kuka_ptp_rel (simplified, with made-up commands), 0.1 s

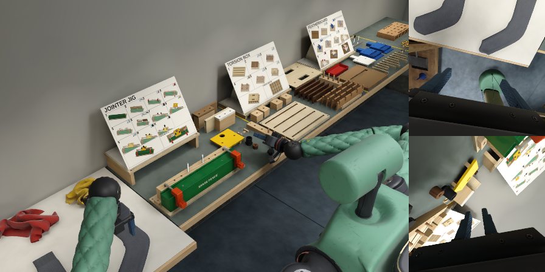R joints 54 79 -73 120 -22 -42 -40, 791 -469 116, 100 0 -9, 6 80 60, 24. L joints 102 77 -85 121 101 -103 45, 599 449 274, 0 0 -100, 0 -100 0, 110. Torso joints 631. Base. Camera -220 821 1264, 60 -56 -58, -69 -72 -3

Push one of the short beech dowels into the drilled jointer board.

R: PTP_REL {A1 3.06, A2 0.21, A3 -1.51, A4 -1.15, A5 10.39, A6 1.26, A7 -9.81}
